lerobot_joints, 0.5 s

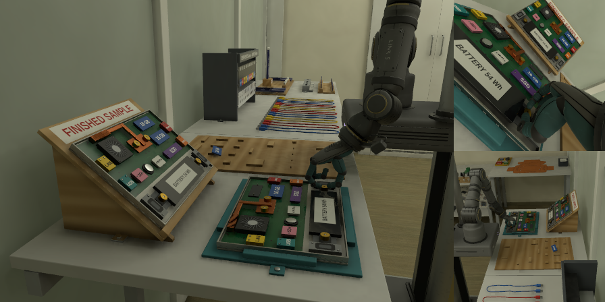R joints -86 42 -7 118 -68 35 144, 228 346 786, 0 0 -100, 100 0 0, 4, tips 15 27 90, 16 49 92, 6 38 58. Torso joints 558. Base. Camera 254 1166 1124, 22 -93 -30, -97 -23 -1
{"j1.pos": -86.1, "j2.pos": 41.6, "j3.pos": -7.1, "j4.pos": 118.1, "j5.pos": -68.3, "j6.pos": 34.6, "j7.pos": 143.6, "grip.pos": 5, "thumb_x.pos": 14.9, "thumb_y.pos": 26.7, "thumb_z.pos": 90.4, "index_x.pos": 15.9, "index_y.pos": 49.4, "index_z.pos": 92.4, "middle_x.pos": 5.6, "middle_y.pos": 38.0, "middle_z.pos": 58.1, "t1.pos": 558.0, "forward.pos": 0.0, "left.pos": 0.0, "turn_left.pos": 0.0}

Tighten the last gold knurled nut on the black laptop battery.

{"j1.pos": -86.2, "j2.pos": 41.8, "j3.pos": -7.1, "j4.pos": 118.0, "j5.pos": -68.4, "j6.pos": 34.5, "j7.pos": 143.8, "grip.pos": 12, "thumb_x.pos": 12.7, "thumb_y.pos": 24.0, "thumb_z.pos": 90.1, "index_x.pos": 18.1, "index_y.pos": 54.2, "index_z.pos": 92.2, "middle_x.pos": 5.6, "middle_y.pos": 38.0, "middle_z.pos": 57.3, "t1.pos": 557.9, "forward.pos": -0.1, "left.pos": 0.0, "turn_left.pos": 0.0}
